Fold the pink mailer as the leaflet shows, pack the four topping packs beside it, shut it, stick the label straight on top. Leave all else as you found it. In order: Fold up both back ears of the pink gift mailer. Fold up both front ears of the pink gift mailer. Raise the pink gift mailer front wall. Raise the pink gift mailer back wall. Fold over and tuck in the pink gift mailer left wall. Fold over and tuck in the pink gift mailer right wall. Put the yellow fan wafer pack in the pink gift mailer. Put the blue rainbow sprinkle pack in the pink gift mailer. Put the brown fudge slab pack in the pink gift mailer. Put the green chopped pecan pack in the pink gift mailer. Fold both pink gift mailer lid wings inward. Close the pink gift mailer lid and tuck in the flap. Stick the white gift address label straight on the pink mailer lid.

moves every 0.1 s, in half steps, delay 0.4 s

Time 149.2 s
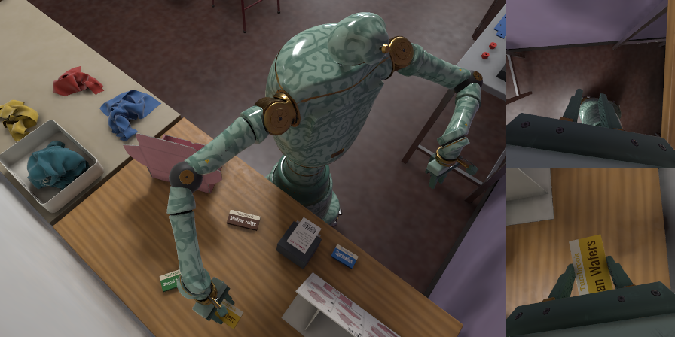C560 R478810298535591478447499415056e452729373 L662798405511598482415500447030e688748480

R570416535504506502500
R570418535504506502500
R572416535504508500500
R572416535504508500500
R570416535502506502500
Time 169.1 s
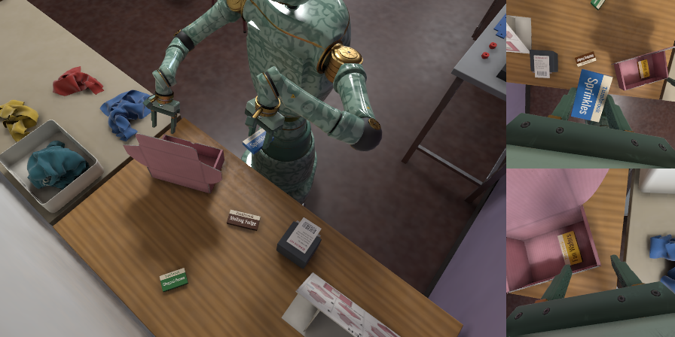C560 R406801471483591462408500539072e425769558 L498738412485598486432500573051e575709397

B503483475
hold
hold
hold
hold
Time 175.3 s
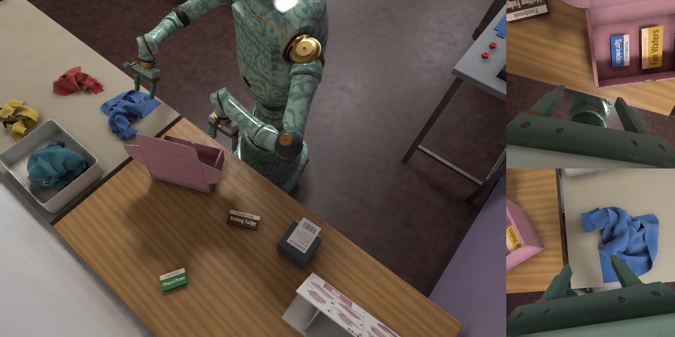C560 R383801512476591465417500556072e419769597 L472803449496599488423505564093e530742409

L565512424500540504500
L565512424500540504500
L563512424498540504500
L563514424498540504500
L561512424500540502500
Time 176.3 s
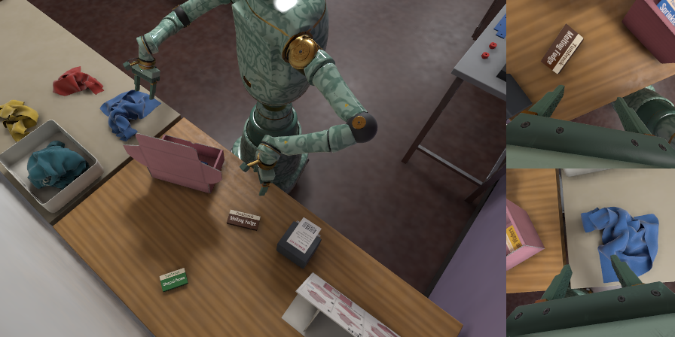C560 R383801512476591465417500556072e419769597 L505810410482598495483502599093e581724414

L426510437500526494500
L411508452501518492500
L437504476498510494500
L474500492
hold
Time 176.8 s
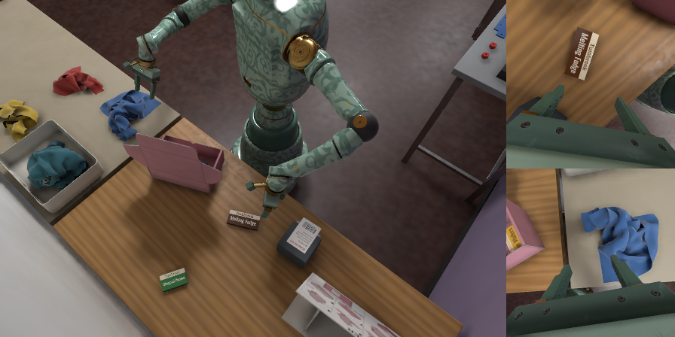C560 R383801512476591465417500556072e419769597 L508813390481598502516501599093e578726413

hold
L488522501
L476546502500498500500e470520496
L472558504e460526495
L474554502500498500500
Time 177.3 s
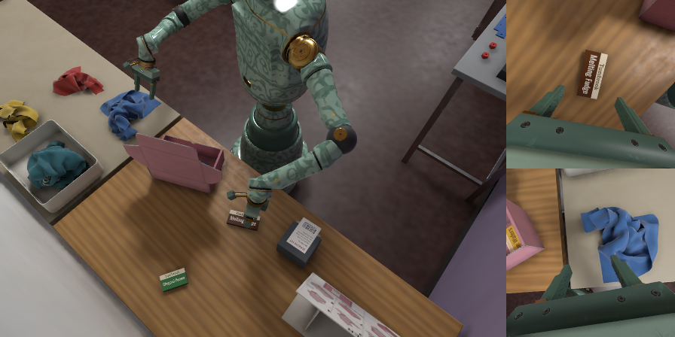C560 R383801512476591465417500556072e419769597 L496814383485599504524500597093e566734409

L482548503
L490540501
L496530502
L500526500
L500522500
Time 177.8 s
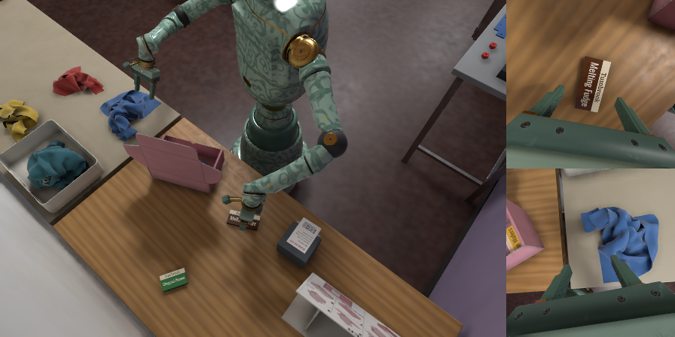C560 R383801512476591465417500556072e419769597 L491825383485599504523499597093e559739408

L500520500
L500512500
L500504502
hold
L502500500500498500460
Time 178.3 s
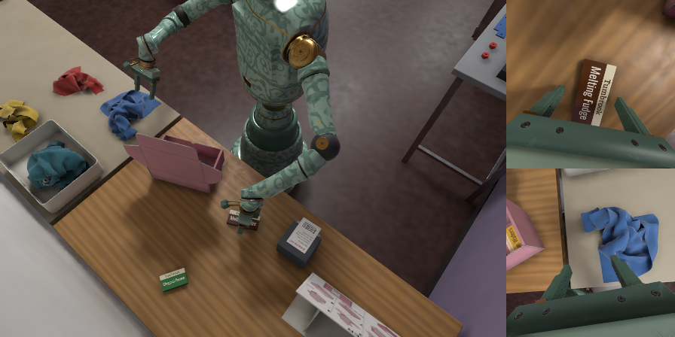C560 R383801512476591465417500556072e419769597 L490833383485599504523500597093e555744409

L500500500500498500460
L500498500500500500463
hold
hold
hold
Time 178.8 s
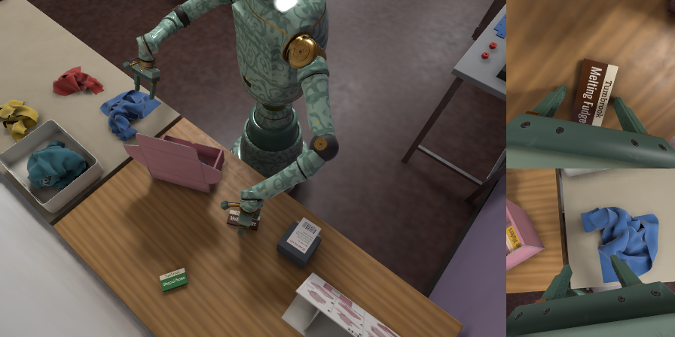C560 R383801512476591465417500556072e419769597 L490835383485599504523500597073e554744409

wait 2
L502470500
L506440500
L522420501
L540416507502498500500
L558428532510494499500
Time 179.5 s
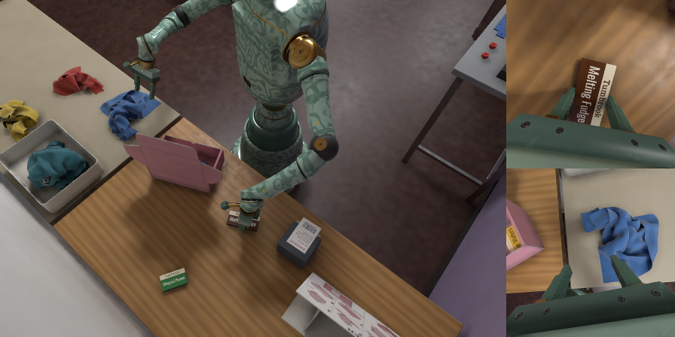C560 R383801512476591465417500556072e419769597 L490835383485599504523500597055e554744409

L566448560518488497500
L563472586522482495500
L550486601522476495500
L525492606520470495500
L502490598516466497500
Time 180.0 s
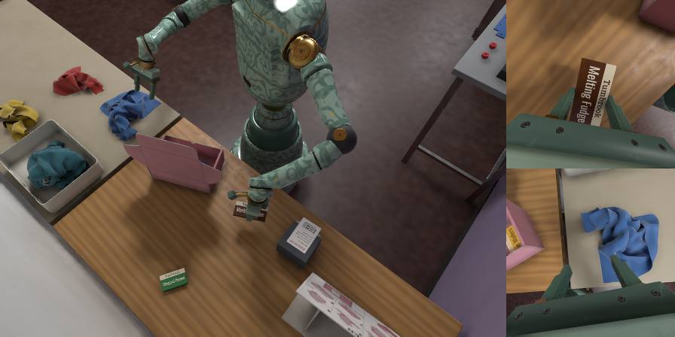C560 R383801512476591465417500556072e419769597 L498816387485599507520496598055e566734409

L478486589512462499500
L465486582508462499500
L453484573504462500500
L448484567502462500500
L442482562500460500500
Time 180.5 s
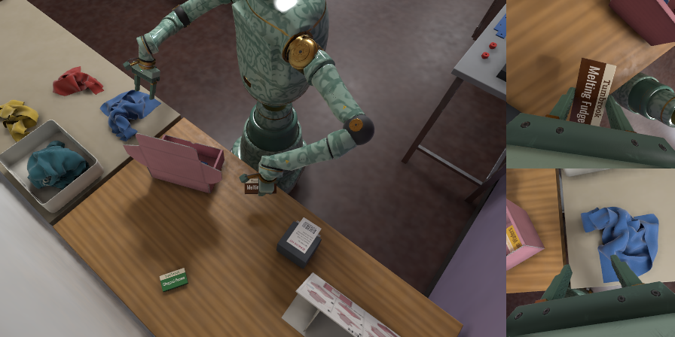C560 R383801512476591465417500556072e419769597 L505813412485597518494481598055e577726413

L440482562500460500500
L440482560498460500500e443528484
L440484560498462500500
L440484558500462500500
L440484560500460500500
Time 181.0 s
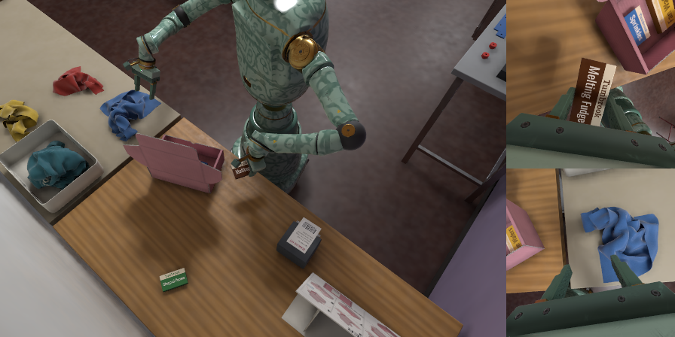C560 R383801512476591465417500556072e419769597 L492809430480597514461479590055e572731411

L440482560500460500500
L442482560498460500500
L440484558498460500500
L438484554498460500500
L437484548498460498500
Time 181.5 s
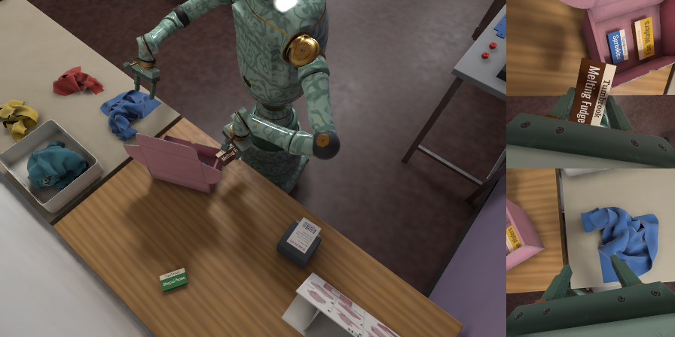C560 R383801512476591465417500556072e419769597 L477805445477597505432481571055e554739408

L434486536498462496500
L428490505495466492500
L426494471491474485500
L434500438491484481500
L449504421491494481500
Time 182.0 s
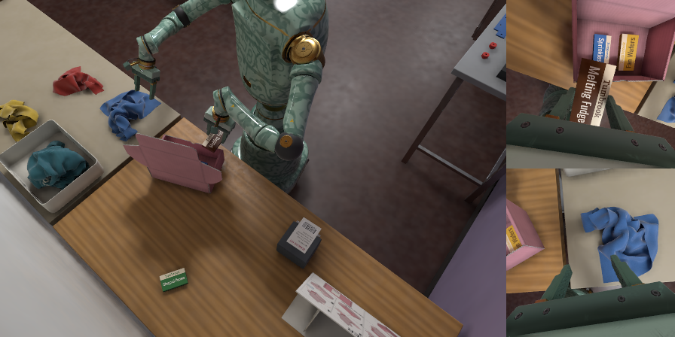C560 R383801512476591465417500556072e419769597 L460801458479598495411484544055e527745410

L472502440
L492500475
hold
hold
L495532482
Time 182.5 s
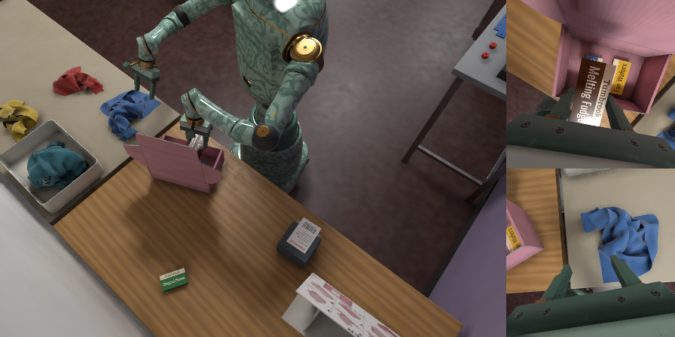C560 R383801512476591465417500556072e419769597 L444801447495599486404500529055e509742416

L490566465500500498500
L492584465
L495582480
L499580492
L500576498
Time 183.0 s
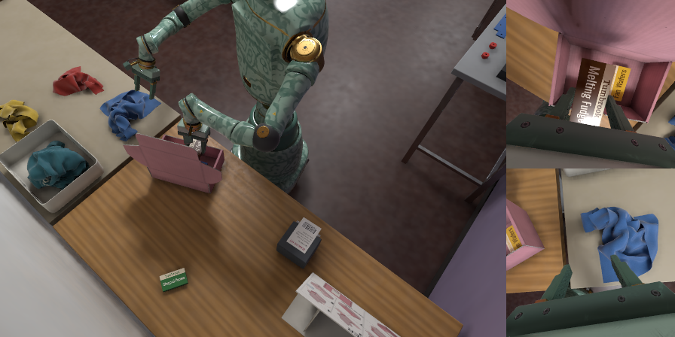C560 R383801512476591465417500556072e419769597 L443806443495599485404500529055e509743416

L500560500
L500540500500500502516
L502520500
hold
hold
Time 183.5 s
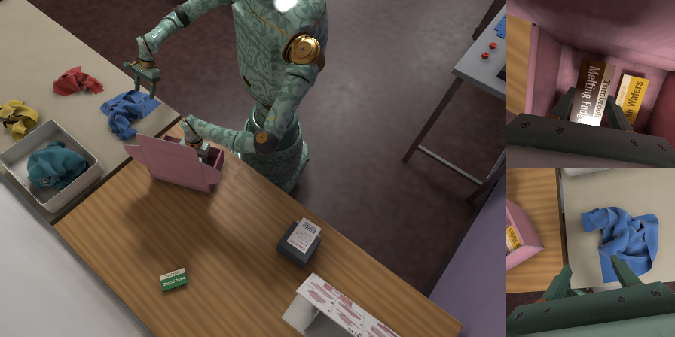C560 R383801512476591465417500556072e419769597 L442826439496599485404501529055e509754421

hold
hold
L502462506
L503424512
L507398518
L513394523500500498508
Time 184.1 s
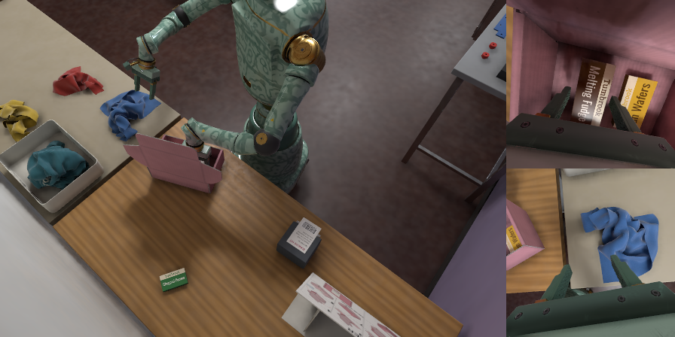C560 R383801512476591465417500556072e419769597 L442830439495599485404500529071e510757422

L533402510498496498500
L559418494498494498518
L584450471
L597480456500500500505
L602500446498510504500
